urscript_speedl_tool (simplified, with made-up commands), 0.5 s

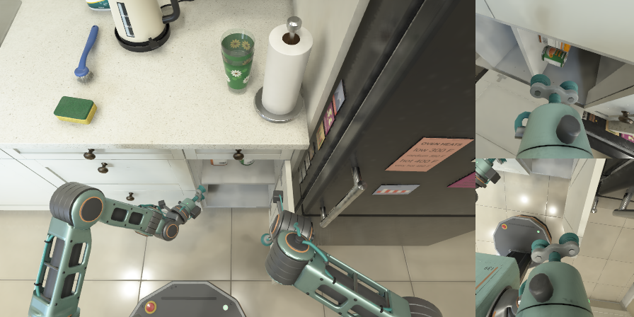R 101 815 177, -6 99 15, 92 0 38, 40. L -131 1048 387, 56 29 78, 16 -96 24, 40. Camera 1178, 0 89 45, 100 0 0

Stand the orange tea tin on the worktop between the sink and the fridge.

right: speedl(in_tool([0.000, 0.000, 0.000, 0.00, 0.00, 0.00]), a=5)
right: rq_move(0)
left: speedl(in_tool([0.018, -0.030, 0.119, -0.30, 0.64, -0.13]), a=5)
left: rq_move(0)
